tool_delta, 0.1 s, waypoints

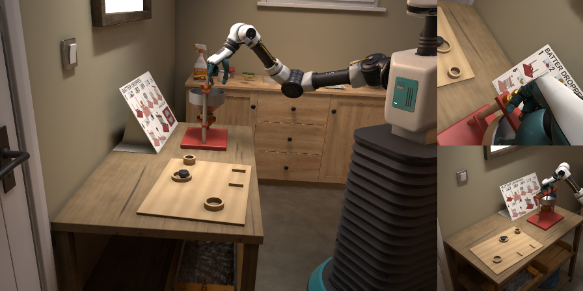R 8 305 1537, 0 100 0, -90 0 -44, 25, tips 15 16 125, 18 69 125, 7 43 74, -10 40 66, -22 39 59. Base. Camera 595, 2 36 93, 100 -5 0

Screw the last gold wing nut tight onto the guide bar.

R516516484500507503505t500498500i500507501m500500500r500500500l501500498
